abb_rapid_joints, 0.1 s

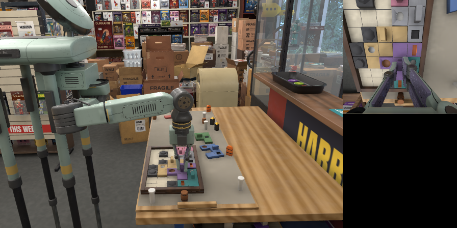R joints 93 100 -82 105 -78 95 -76, 600 -309 57, 0 0 -100, 100 -2 0, 11. Torso joints 618. Base. Camera 565 -1132 550, 0 94 -34, 100 -1 -2
MoveAbsJ [92.9,100.3,-82.2,104.5,-78.0,94.9,-76.3], vmax, fine, tool0;
g_MoveTo 11.1;
Set_torso [617.5];
Set_base [0.0,0.0,0.0];

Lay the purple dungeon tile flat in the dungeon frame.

MoveAbsJ [93.0,100.0,-82.6,104.8,-78.5,94.5,-76.2], vmax, fine, tool0;
g_MoveTo 0.1;
Set_base [-0.2,-0.3,0.0];
